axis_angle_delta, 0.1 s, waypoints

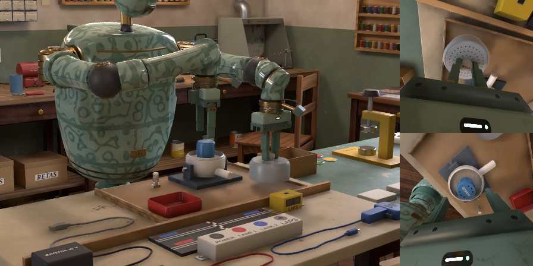R 477 8 159, 0 0 -100, 93 -37 1, 85. L 626 116 101, 0 0 -100, 1 -100 0, 25. Base. Camera 1870 -1165 533, -75 62 -21, 64 77 1

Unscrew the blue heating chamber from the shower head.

right position: 0.0 0.0 0.0; rotation: 0.23 -0.56 0.79 0.2
left position: 0.4 0.7 4.3; rotation: 0.18 0.48 -0.86 0.3; gripper: 0.0
base: 0.0 0.0 0.0
